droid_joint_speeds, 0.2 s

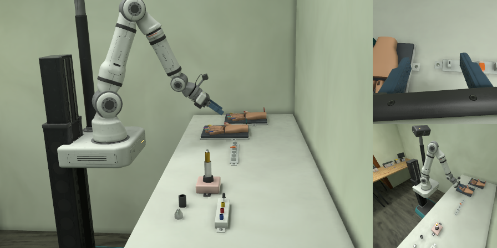R joints -28 15 141 32 -30 -16, 524 179 165, 79 12 -61, 15 -99 0, 70. Torso joints 494. Base. Camera 661 -1678 581, -15 96 -25, 99 14 -4

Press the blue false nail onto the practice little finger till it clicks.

[0.21, 0.06, 0.01, -0.25, -0.08, 0.14, 0.37, 0.000, 0.000, 0.000, 0.00]
